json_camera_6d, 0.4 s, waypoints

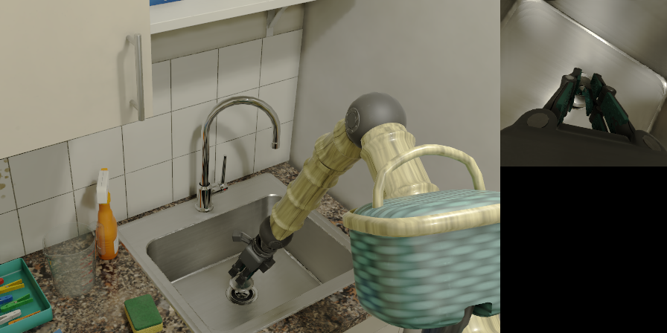R -25 293 1782, -39 57 73, 65 -39 65, 19. Camera 1313, 5 -83 -56
{"arm": {"position": [-0.025, 0.293, 1.782], "rotation": [-0.654, -0.726, 0.215, 0.648, -0.391, 0.653], "gripper": 0.019}}

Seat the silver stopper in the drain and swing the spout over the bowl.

{"arm": {"position": [-0.025, 0.305, 1.788], "rotation": [-0.654, -0.726, 0.214, 0.648, -0.391, 0.653], "gripper": 0.000}}
